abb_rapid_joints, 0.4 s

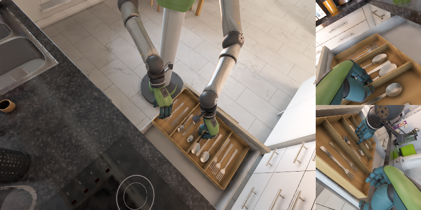R joints 79 -10 -91 34 76 -42 -22, 723 135 150, 30 -18 -94, 45 89 -2, 46, tips 15 16 124, 21 77 125, 4 78 125, -12 78 122, -28 80 109. L joints 60 27 -57 44 29 -67 89, 745 373 65, 15 -18 -97, -42 -90 10, 0, tips 15 -40 124, 21 -53 125, 3 -54 125, -13 -53 121, -29 -53 109. Camera 1019 185 801, -44 -9 -90, -32 95 6
T_ROB_R: MoveAbsJ [78.5,-9.8,-90.5,34.3,75.5,-41.7,-21.8], vmax, fine, tool0;
T_ROB_R: g_MoveTo 46.0;
T_ROB_R: Set_thumb [14.9,16.5,124.0];
T_ROB_R: Set_index [21.3,77.4,125.1];
T_ROB_R: Set_middle [4.0,77.6,125.0];
T_ROB_R: Set_ring [-12.3,78.1,121.7];
T_ROB_R: Set_little [-27.8,79.8,109.4];
T_ROB_L: MoveAbsJ [60.4,26.7,-56.8,43.8,28.7,-67.1,88.8], vmax, fine, tool0;
T_ROB_L: g_MoveTo 0.0;
T_ROB_L: Set_thumb [15.2,-39.6,123.9];
T_ROB_L: Set_index [20.5,-53.5,125.3];
T_ROB_L: Set_middle [3.4,-53.6,125.1];
T_ROB_L: Set_ring [-12.5,-53.3,121.4];
T_ROB_L: Set_little [-28.5,-53.1,109.0];

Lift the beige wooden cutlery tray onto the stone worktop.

T_ROB_R: MoveAbsJ [77.1,-10.8,-89.7,31.9,76.3,-40.4,-24.6], vmax, fine, tool0;
T_ROB_R: g_MoveTo 38.5;
T_ROB_R: Set_thumb [14.9,21.5,124.0];
T_ROB_R: Set_index [21.3,73.4,125.1];
T_ROB_R: Set_middle [4.1,72.6,125.0];
T_ROB_R: Set_ring [-12.3,73.1,121.7];
T_ROB_R: Set_little [-27.8,75.8,109.4];
T_ROB_L: MoveAbsJ [60.5,26.9,-56.7,44.3,28.6,-67.8,89.0], vmax, fine, tool0;
T_ROB_L: Set_thumb [20.2,-73.7,105.3];
T_ROB_L: Set_index [19.5,-33.8,115.4];
T_ROB_L: Set_middle [4.9,-43.3,119.4];
T_ROB_L: Set_ring [-11.7,-48.7,119.0];
T_ROB_L: Set_little [-28.1,-51.5,108.4];
